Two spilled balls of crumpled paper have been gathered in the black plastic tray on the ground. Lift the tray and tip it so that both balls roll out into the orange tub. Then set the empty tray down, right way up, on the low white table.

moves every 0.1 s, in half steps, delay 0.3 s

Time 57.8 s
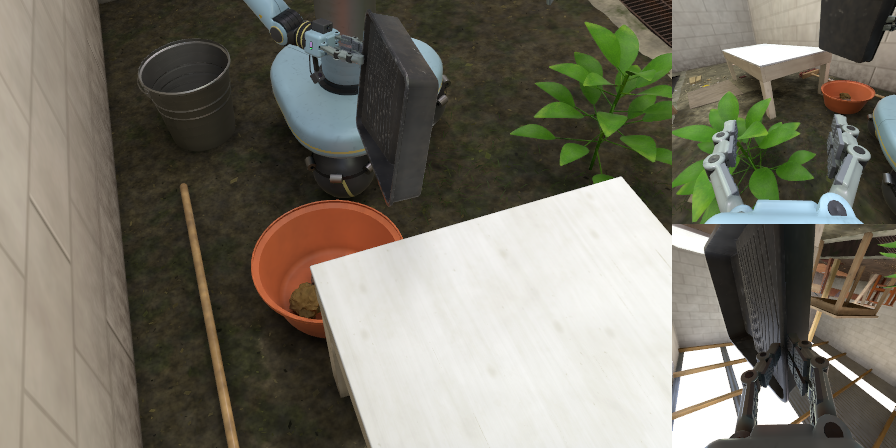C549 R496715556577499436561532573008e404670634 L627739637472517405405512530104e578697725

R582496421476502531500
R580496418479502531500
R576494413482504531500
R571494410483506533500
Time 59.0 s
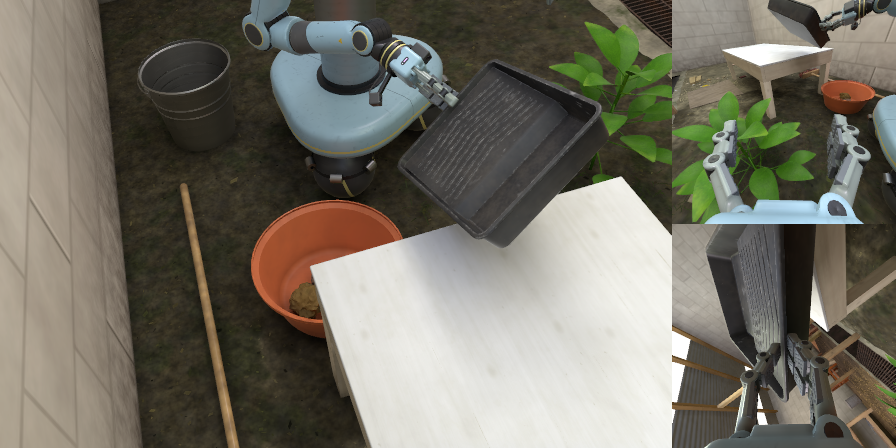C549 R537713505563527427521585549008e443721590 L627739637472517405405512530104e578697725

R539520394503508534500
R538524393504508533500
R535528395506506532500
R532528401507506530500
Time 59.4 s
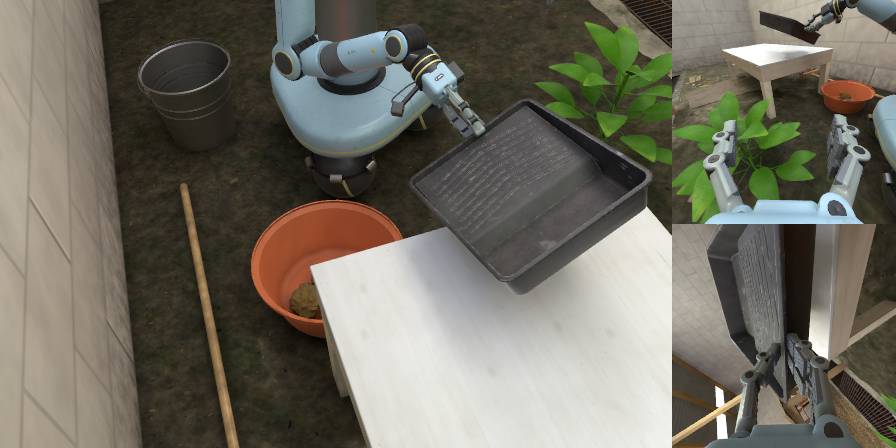C549 R546715484550542425501587550008e461723568 L627739637472517405405512530104e578697725

R525526414506506526500
R517518433504504520500
R511512457503502513500
hold
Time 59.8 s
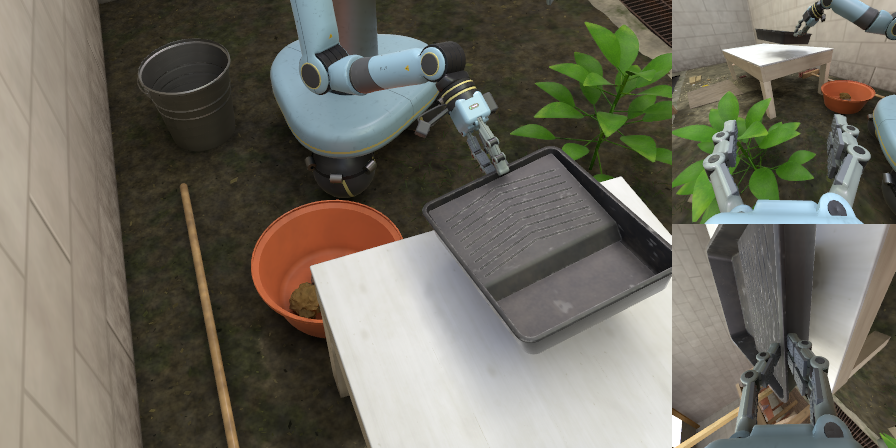C549 R553721463536556425485582555008e477718551 L627739637472517405405512530104e578697725

hold
hold
hold
R502516499500500500500
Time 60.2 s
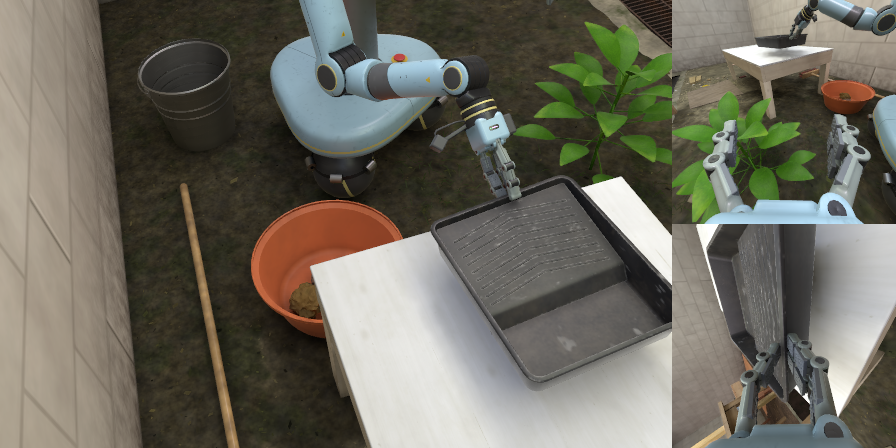C549 R555723456530561426479579557008e481715547 L627739637472517405405512530104e578697725

R502534499501500502500
R502546499503500503500
R500540500
R499532498
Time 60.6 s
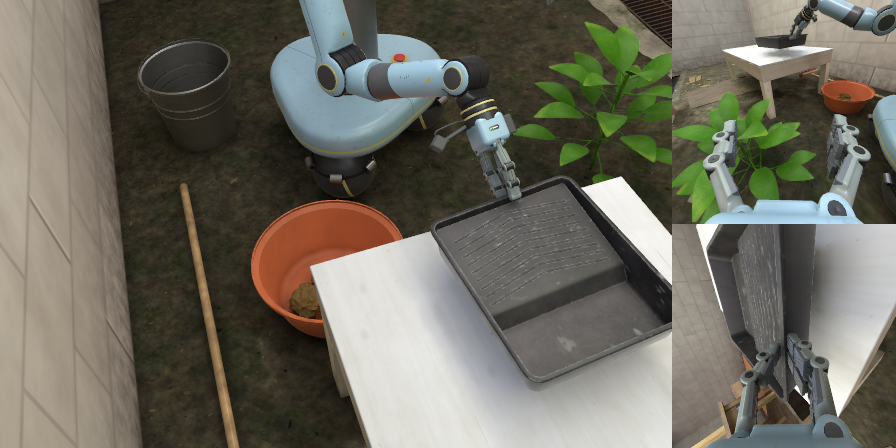C549 R555725456530561427479579557008e481715547 L627739637472517405405512530104e578697725

R497526500
R498522501500500500500
R498520501
hold
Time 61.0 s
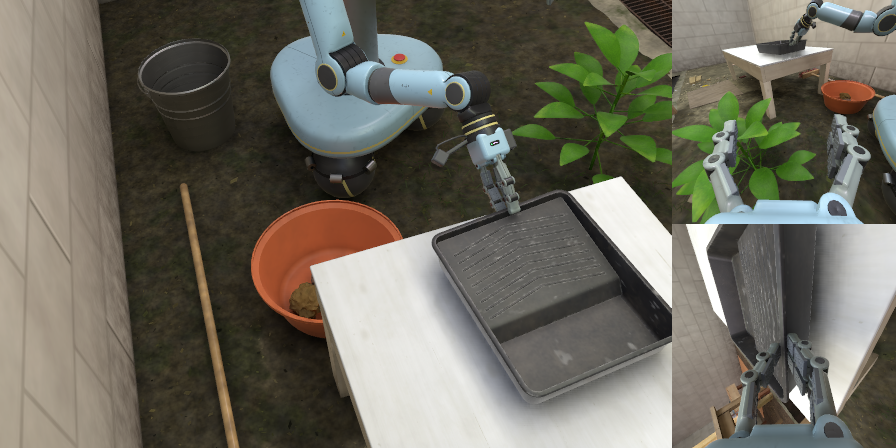C549 R555733455529563428477578559008e480716548 L627739637472517405405512530104e578697725

hold
R501502502
hold
R500502500
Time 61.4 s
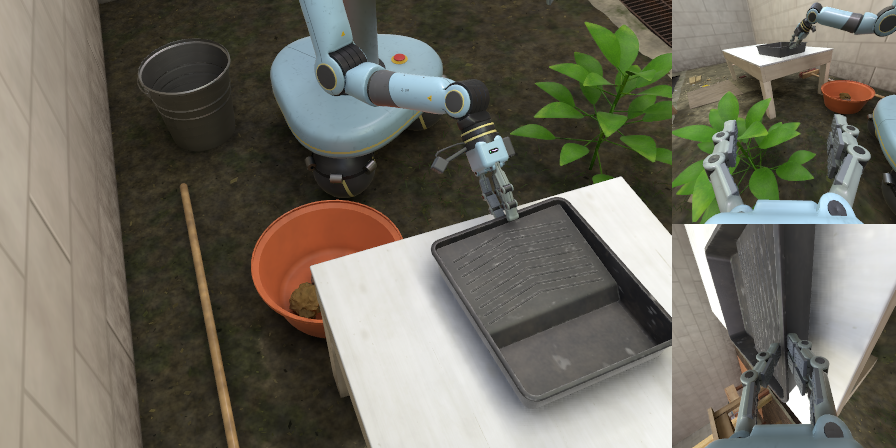C549 R555736456529562427477578558008e480716549 L627739637472517405405512530104e578697725

R500502500503500500522
R500500500
R500496500500500500529
R500494500500500500500
hold
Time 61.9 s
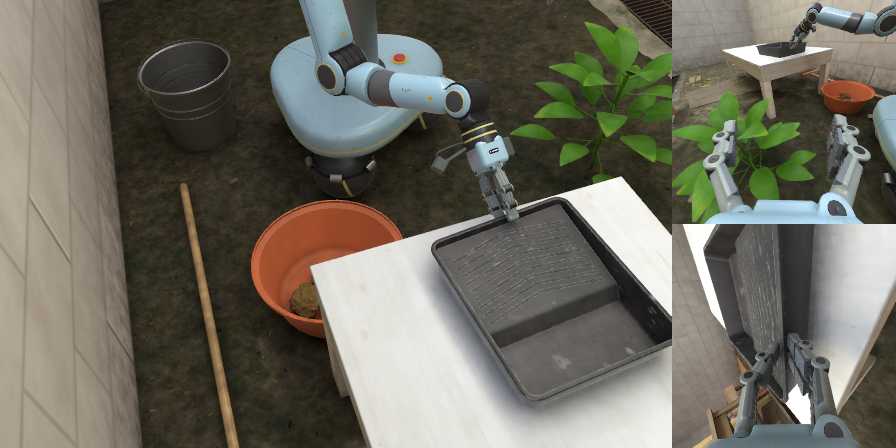C549 R555737456528563428477577559021e481716549 L627739637472517405405512530104e578697725

hold
R496492508
R491480520
R484468537499500498500
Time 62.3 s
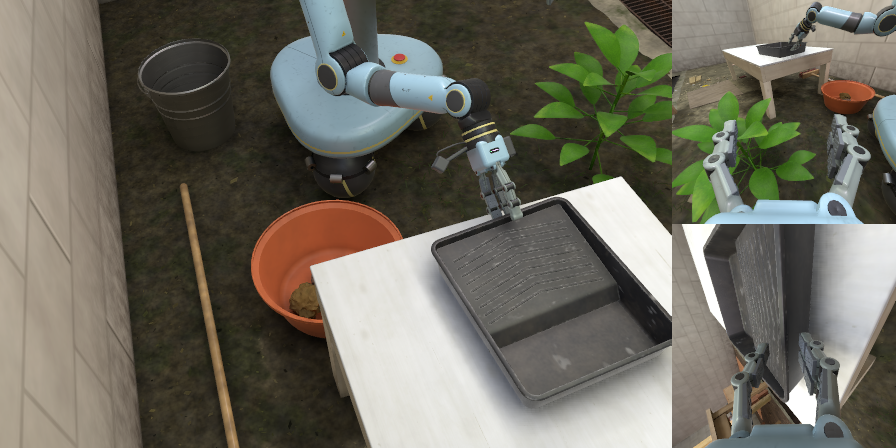C549 R555736456528563428477577559040e481716548 L627739637472517405405512530104e578697725

R480456551
R478448558497500500523
R478442560
R476442559499500498540
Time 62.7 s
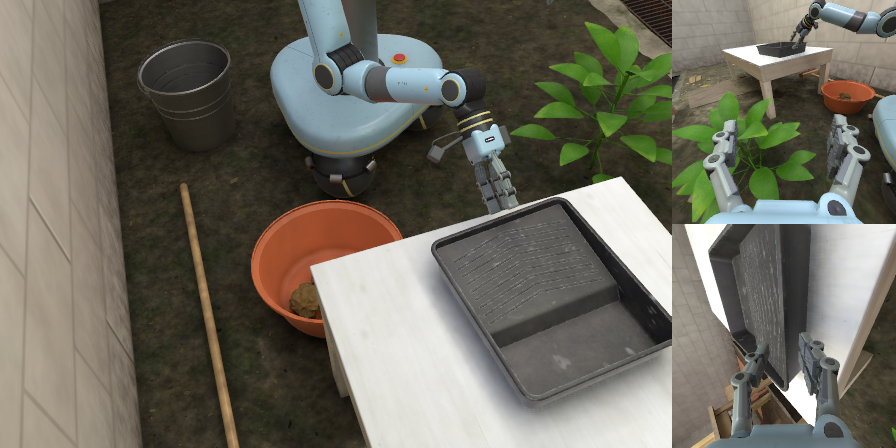C549 R552731462529563428477578559040e478718552 L627739637472517405405512530104e578697725

R477440556500500497536
R482444547499500498540
R485452536499500498532
R490468522
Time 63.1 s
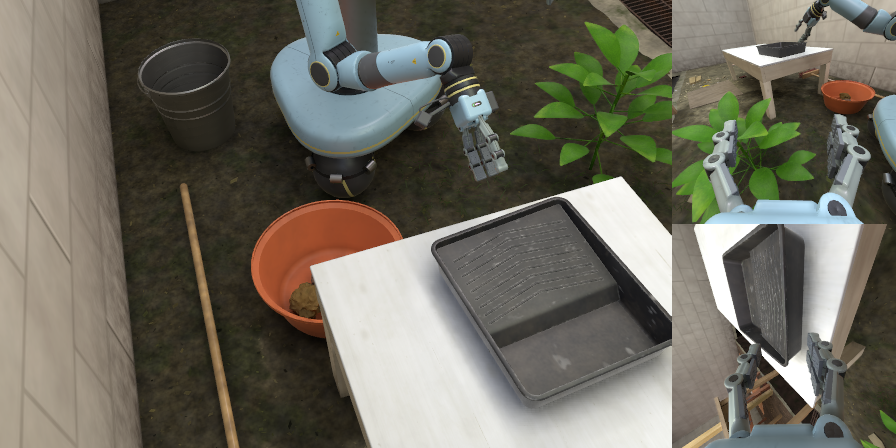C549 R548719474530562427478579558073e476721559 L627739637472517405405512530104e578697725

R495484509
hold
hold
hold
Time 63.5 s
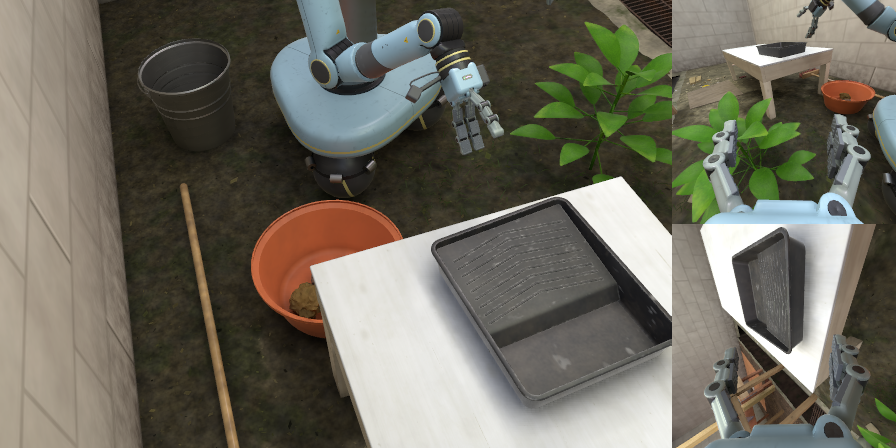C549 R545712479530561427478579557104e476721562 L627739637472517405405512530104e578697725

hold
hold
hold
hold
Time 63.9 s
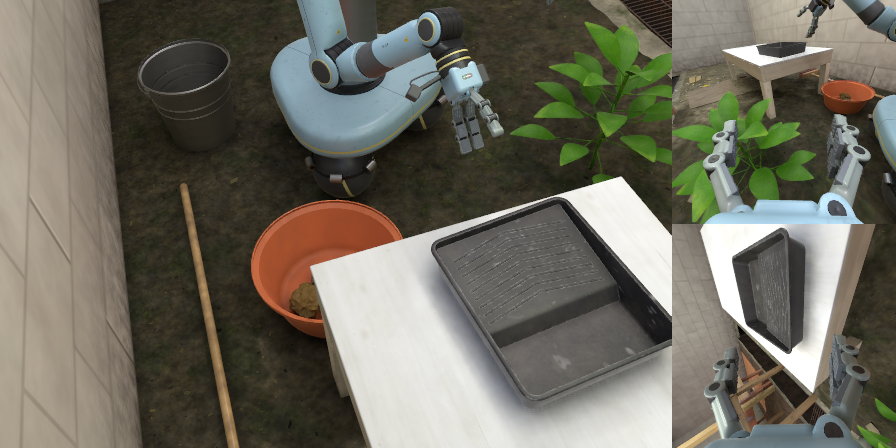C549 R546712479530561427478579557104e476721562 L627739637472517405405512530104e578697725

hold
hold
hold
hold
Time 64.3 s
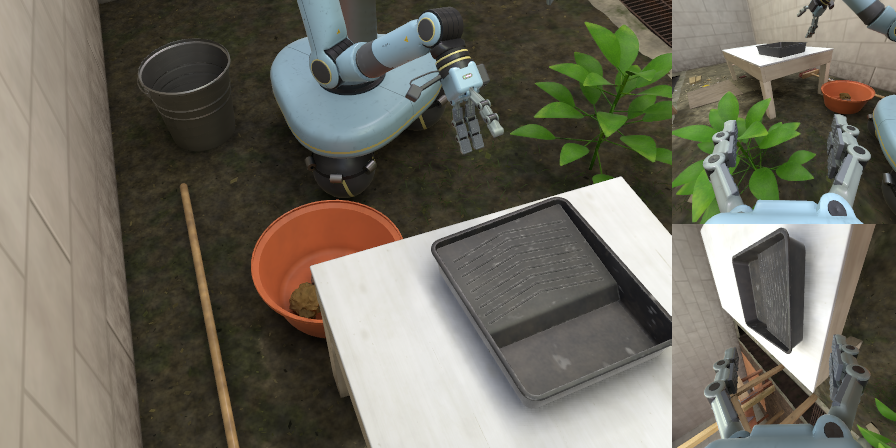C549 R546712479530561427478579557104e476721562 L627739637472517405405512530104e578697725

done
